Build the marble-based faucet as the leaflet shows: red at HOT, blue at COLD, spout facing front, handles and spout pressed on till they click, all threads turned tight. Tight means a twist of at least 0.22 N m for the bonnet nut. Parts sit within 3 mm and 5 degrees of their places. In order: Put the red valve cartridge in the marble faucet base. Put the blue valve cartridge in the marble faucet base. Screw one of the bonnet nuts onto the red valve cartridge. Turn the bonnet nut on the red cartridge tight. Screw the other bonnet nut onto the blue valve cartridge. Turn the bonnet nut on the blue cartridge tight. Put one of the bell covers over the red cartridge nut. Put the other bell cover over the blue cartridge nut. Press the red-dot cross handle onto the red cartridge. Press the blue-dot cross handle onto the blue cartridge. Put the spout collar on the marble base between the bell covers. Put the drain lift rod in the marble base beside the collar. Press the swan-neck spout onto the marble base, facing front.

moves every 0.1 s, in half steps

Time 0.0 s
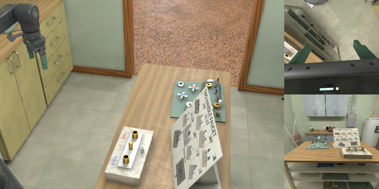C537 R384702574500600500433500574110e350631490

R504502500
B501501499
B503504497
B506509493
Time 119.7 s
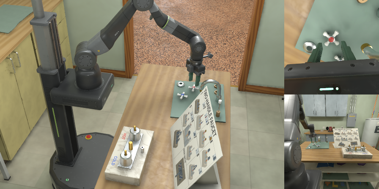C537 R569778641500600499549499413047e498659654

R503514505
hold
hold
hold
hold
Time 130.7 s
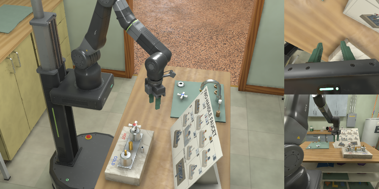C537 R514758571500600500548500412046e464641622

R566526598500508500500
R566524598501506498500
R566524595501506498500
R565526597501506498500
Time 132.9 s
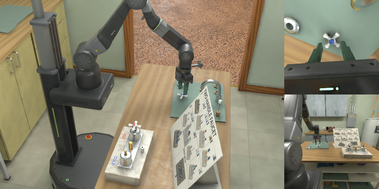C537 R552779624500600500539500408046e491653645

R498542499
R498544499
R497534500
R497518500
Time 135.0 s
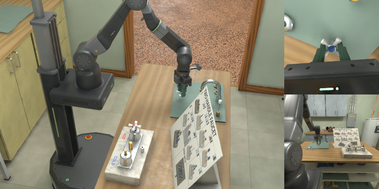C537 R550781621501600500539500408031e490653642

R444452405500498500500
R437458394500496500500
R437462392499496502500
R436464390499496502500
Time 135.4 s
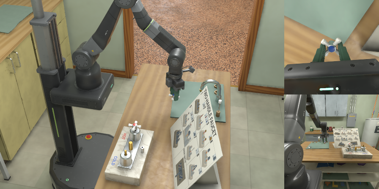C537 R537770597501600500541500409031e480647631

R436464390499496502500
R436464390499496502500
R436466390499494502500
R437466392
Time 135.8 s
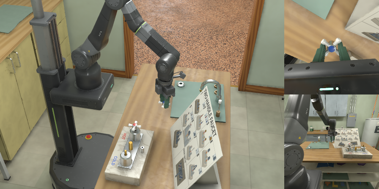C537 R524763576500600501543500410031e471644621

R437464392498496499500
R437462392498494499500
R434464392499494502500
R436464393499496502500
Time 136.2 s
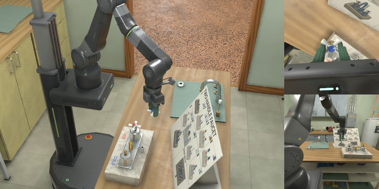C537 R510756551501600501547500412031e464644611

R437464392499496502500
R436464393499496502500
R437466394500496500500
R437466394498496499500
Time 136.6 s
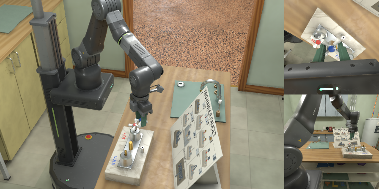C537 R495747524501600501550500414031e459648599

R436472393497496500500
R439492399
R446516409
R466538445500498500500
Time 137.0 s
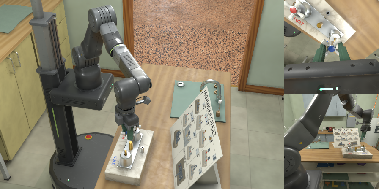C537 R481746501500600500552500414031e456656585

R487548481
R500532500
hold
hold
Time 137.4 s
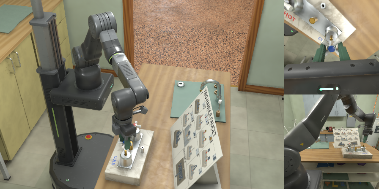C537 R480753498500600500553500415031e456659582

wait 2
R499498504
R500498506
hold
R499498504
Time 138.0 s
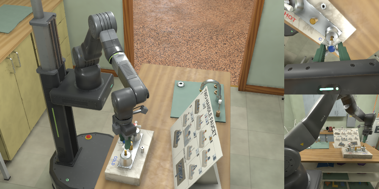C537 R480753499500600500553500415031e456659582

hold
hold
R499512502
R500528503500502500500
R500536503
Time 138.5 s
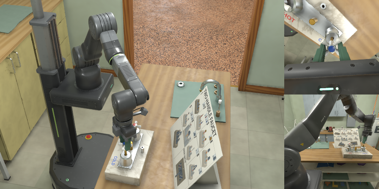C537 R480756499500600500552500415031e457660581

R500534503
R499530502
R499526504
R497518503
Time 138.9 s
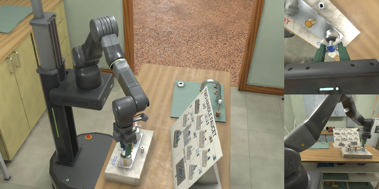C537 R480763499500600500552500414031e458663579

R500516503
R500520503
R500524503
R500524503
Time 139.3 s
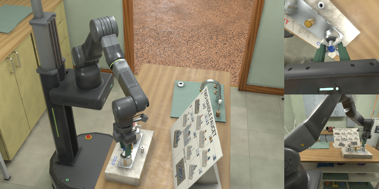C537 R480763499501600500552499414031e458663579

hold
R500514503
R499506504
R499496504
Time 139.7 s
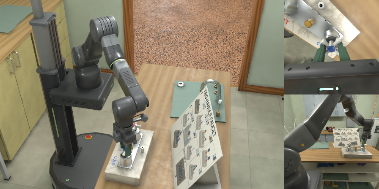C537 R480763499501600500552500414031e458663579

R499490504
R499488504
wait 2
R499496504500500500500
hold
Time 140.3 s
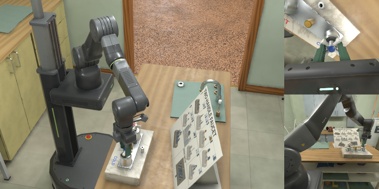C537 R480763499501600500552499414031e458662579

hold
hold
R499498502
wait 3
R500498503500500500515
hold
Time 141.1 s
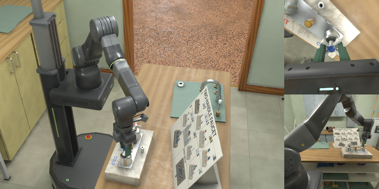C537 R480763499501600500552500414031e458663579

hold
hold
hold
R497498503
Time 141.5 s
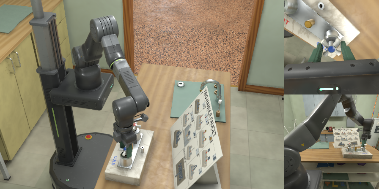C537 R481763499501600500552500414046e458663579

R497494503
R497478503
R500460506500500500512
R504442514
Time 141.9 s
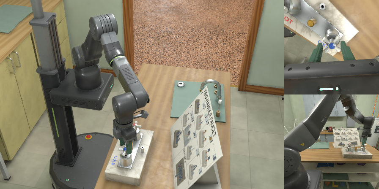C537 R481757500500600500552500414046e457661580

R513434532
R528448569500498500500
R544470600
R551494614500498500500
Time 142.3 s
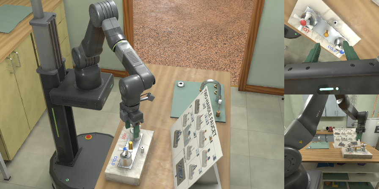C537 R488748516500600500553499415058e457651592

R549512615500496500500
R549520615
R552520615501496498500
R552520615501496498500
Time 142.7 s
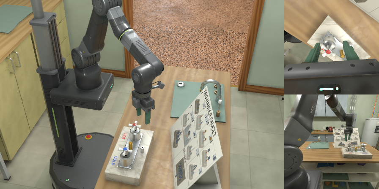C537 R500753541501600500555499417058e460644607

R551520616500496500500
R551520616500496500500
R551520616501494498500
R551520616
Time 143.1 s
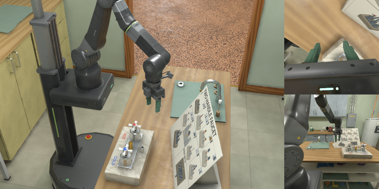C537 R512758567501600499558499419058e463641619

R551520616502496501500
R552520615502494501500
R552522615501494498500
R549522615501496498500
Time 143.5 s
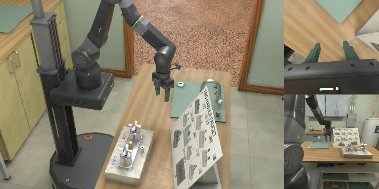C537 R524763592500600500561500421058e468640630

R551520614501496498500
R552520615501496498500
R552520615500496500500
R552522615500496500500
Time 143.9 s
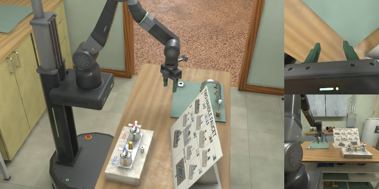C537 R534767614500600499563500422058e475642641

R553522613501496498500
R552522612501496498500
R552522612
R549526609501498498500
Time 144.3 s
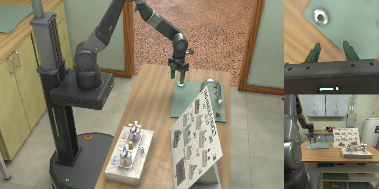C537 R547773642500600499565499424058e483647653

R545530598
R531538566
R515540531
R505524510
